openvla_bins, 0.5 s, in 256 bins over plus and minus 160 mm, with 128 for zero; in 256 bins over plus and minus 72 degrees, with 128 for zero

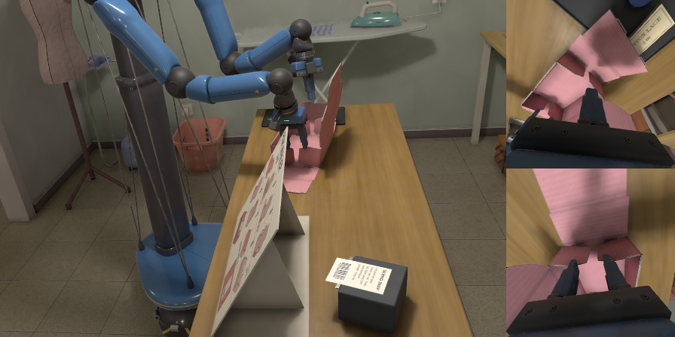R 133 -76 1521, 26 75 60, -92 0 39, 46. L 201 -251 1697, 19 96 22, 95 -23 21, 0. Base. Camera 749, -10 -87 -48

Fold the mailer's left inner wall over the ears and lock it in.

128 128 128 128 128 128 129 150 107 186 118 76 114 0 128 128 128
